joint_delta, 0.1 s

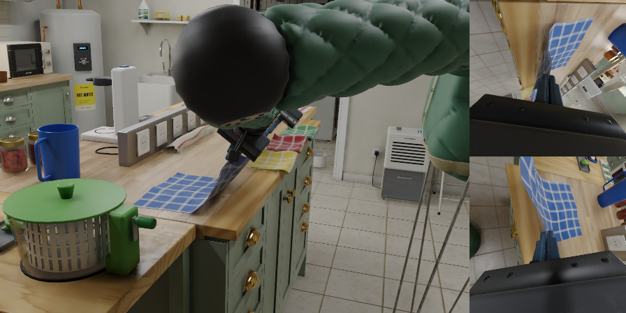R joints 91 67 -118 136 39 -33 -7, 602 -185 1077, 48 53 -70, 83 -1 56, 2. L joints 83 56 -108 135 35 -42 1, 605 87 1080, 47 -54 -70, 83 -1 56, 2. Torso joints 857. Base. Camera 250 1111 1400, 31 -91 -28, -94 -33 2

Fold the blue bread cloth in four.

R596481463482712492405498 L583487478481676510444498 T499 B500500500
